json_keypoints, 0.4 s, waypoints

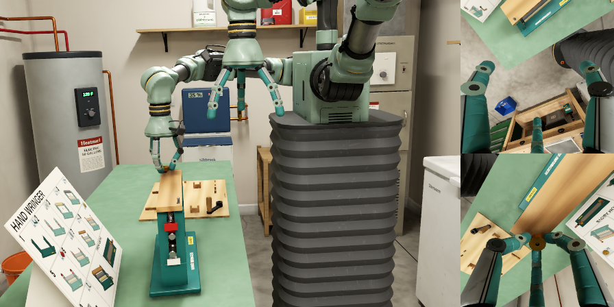R 532 131 235, -1 0 -100, 97 23 -1, 25, tips 0 -20 148, 18 11 147, -18 9 147. L 317 413 426, 0 0 -100, 0 -100 0, 142, tips 0 82 147, 71 -41 147, -71 -41 147. Base. Camera 391 1332 539, -4 -97 -22, -100 5 -3
{"right": {"points": [532.2, 131.2, 355.5, 509.8, 126.2, 235.6, 553.3, 136.3, 235.4], "thumb": [0.0, -20.4, 147.7], "index": [17.6, 10.9, 147.5], "middle": [-17.7, 8.7, 147.3]}, "left": {"points": [317.1, 413.4, 546.0, 317.1, 332.1, 426.2, 316.8, 494.2, 425.8], "thumb": [0.0, 82.0, 146.6], "index": [71.1, -41.0, 146.5], "middle": [-71.1, -41.0, 146.5]}, "base": [0.0, 0.0, 0.000]}

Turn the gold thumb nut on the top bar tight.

{"right": {"points": [532.8, 131.8, 355.2, 519.4, 127.4, 235.3, 544.4, 135.9, 235.1], "thumb": [0.0, -0.8, 136.4], "index": [-7.0, -4.7, 130.6], "middle": [8.6, -2.5, 131.2]}, "left": {"points": [317.4, 413.0, 546.0, 317.3, 331.9, 426.1, 317.1, 494.0, 425.9]}, "base": [0.0, 0.1, 0.000]}
